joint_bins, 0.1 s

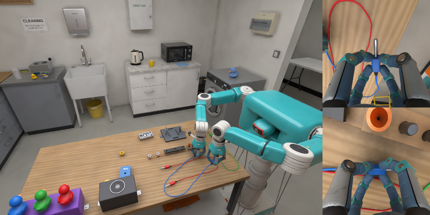R joints 84 28 -74 75 86 -87 -87, 514 -71 17, 1 -1 -100, -87 49 -1, 17, tips 0 -14 121, 16 0 122, 0 16 123, -16 0 122. L joints 97 35 -79 81 -79 88 -145, 501 85 112, 0 1 -100, -87 50 1, 17, tips 0 14 122, 16 0 122, 0 -16 123, -16 0 122. Torso joints 422. Base. Camera 966 615 829, -25 -82 -51, -95 30 -1

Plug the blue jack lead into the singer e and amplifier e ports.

130 128 129 127 129 126 127 5 128 128 128 128 128 128 128 128 128 128 128 128 128 129 129 125 127 127 124 4 128 128 128 128 128 128 128 128 128 128 128 128 128 128 128 128
